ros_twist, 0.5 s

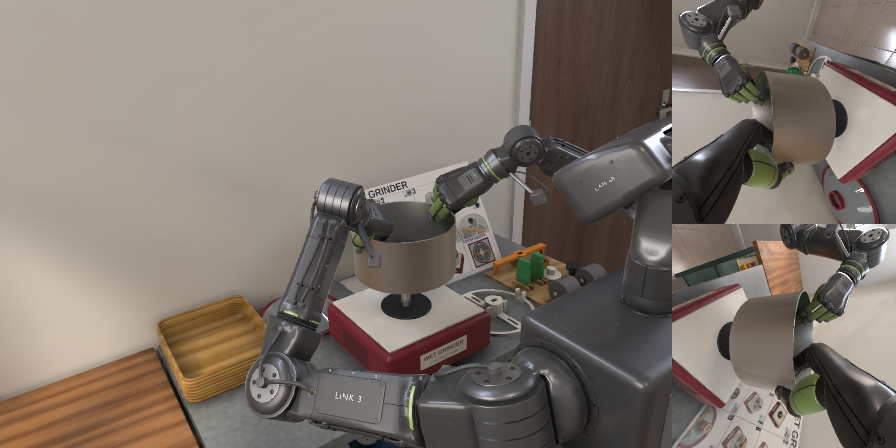R 538 -107 279, 65 1 -76, -1 100 0, 0, tips 15 42 122, 20 53 124, 7 55 124, -11 43 56, -22 42 51. L 528 102 278, 65 1 -76, -1 100 0, 0, tips 16 -41 124, 24 -54 126, 7 -54 125, -10 -43 56, -22 -42 51. Base. Camera -290 590 748, 81 -43 -40, -50 -86 -8

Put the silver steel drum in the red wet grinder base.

right_twist: {linear: {x: 0.000, y: 0.000, z: -0.081}, angular: {x: 0.00, y: 0.00, z: 0.00}}
right_gripper: {position: 0.000}
right_thumb: {thumb_x: 0.000, thumb_y: 0.000, thumb_z: 0.000}
right_index: {index_x: 0.000, index_y: 0.000, index_z: 0.000}
right_middle: {middle_x: 0.000, middle_y: 0.000, middle_z: 0.000}
right_ring: {ring_x: 0.000, ring_y: 0.000, ring_z: 0.000}
right_little: {little_x: 0.000, little_y: 0.000, little_z: 0.000}
left_twist: {linear: {x: -0.001, y: -0.001, z: -0.081}, angular: {x: 0.00, y: 0.00, z: 0.00}}
left_gripper: {position: 0.000}
left_thumb: {thumb_x: 0.000, thumb_y: 0.000, thumb_z: 0.000}
left_index: {index_x: 0.000, index_y: 0.000, index_z: 0.000}
left_middle: {middle_x: 0.000, middle_y: 0.000, middle_z: 0.000}
left_ring: {ring_x: 0.000, ring_y: 0.000, ring_z: 0.000}
left_little: {little_x: 0.000, little_y: 0.000, little_z: 0.000}
cmd_vel: {linear: {x: 0.000, y: 0.000}, angular: {z: 0.000}}
